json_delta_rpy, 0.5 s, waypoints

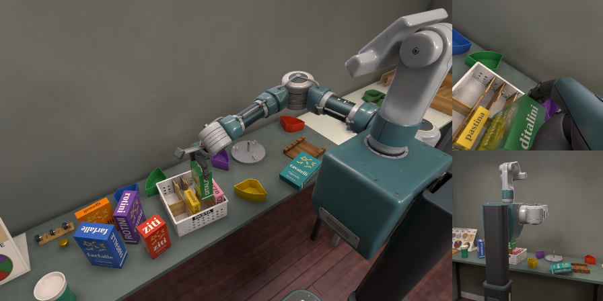R 494 196 261, -1 -1 -100, 99 -13 -1, 75, tips 14 2 125, 23 92 125, 6 92 125, -10 43 56, -22 42 51. Base. Camera -117 509 921, 63 -43 -65, -57 -82 -1

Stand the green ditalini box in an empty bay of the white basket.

{"arm": {"position": {"x": -1.2, "y": 0.0, "z": -32.7}, "rotation": {"roll": -0.1, "pitch": 0.0, "yaw": 0.0}, "grip": 0.62, "thumb": {"thumb_x": 2.0, "thumb_y": 21.0, "thumb_z": -1.0}, "index": {"index_x": -0.6, "index_y": -10.6, "index_z": 0.3}, "middle": {"middle_x": -0.1, "middle_y": -10.8, "middle_z": -0.8}, "ring": {"ring_x": -0.2, "ring_y": 0.3, "ring_z": -0.1}, "little": {"little_x": 0.7, "little_y": -0.8, "little_z": 0.7}}, "base": {"forward": 0.0, "left": -0.1, "turn_left": 0.0}}
